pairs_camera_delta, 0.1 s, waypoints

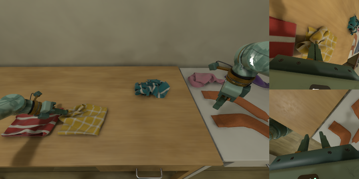R 341 55 479, 0 70 71, 65 -54 53, 36. L -392 128 656, 54 31 78, 82 -38 -42, 1. Base. Head 0 45. Camera 1409, 0 -71 -71

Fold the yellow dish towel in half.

R: position x=+0 y=+0 z=+0 rotation rx=-0.1 ry=-0.2 rz=-0.1 | L: position x=-2 y=+15 z=-3 rotation rx=-2.4 ry=-0.4 rz=+0.5 grip=-1 | base forward=+0 left=+0 turn_left=+0.0 | head pan=-1.0 tilt=+0.3
